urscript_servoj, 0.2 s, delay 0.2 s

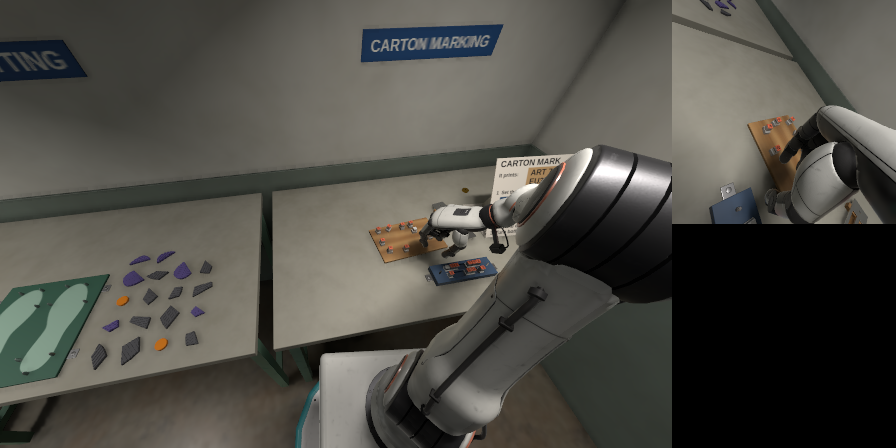R joints 43 11 118 26 70 -138, 470 -196 103, 2 0 -100, 67 74 1, 27, tips 21 33 176, 23 100 178, 8 62 105, -14 57 94, -30 55 84. Torso joints 463. Base. Camera 20 152 729, 67 -3 -74, -5 -100 0
servoj([0.7512, 0.1999, 2.0569, 0.4513, 1.2240, -2.4036])
rq_move(205)
set_thumb([0.021, 0.033, 0.176])
set_index([0.023, 0.100, 0.178])
set_middle([0.008, 0.062, 0.105])
set_ring([-0.014, 0.057, 0.094])
set_little([-0.030, 0.055, 0.084])
set_torso([0.463])
set_base([0.000, 0.000, 0.0000])

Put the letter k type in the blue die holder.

servoj([0.5264, 0.3272, 1.9020, 0.2602, 1.4501, -2.6339])
set_index([0.022, 0.100, 0.178])
set_middle([0.008, 0.062, 0.104])
set_ring([-0.014, 0.058, 0.093])
set_base([0.000, 0.000, 0.0001])
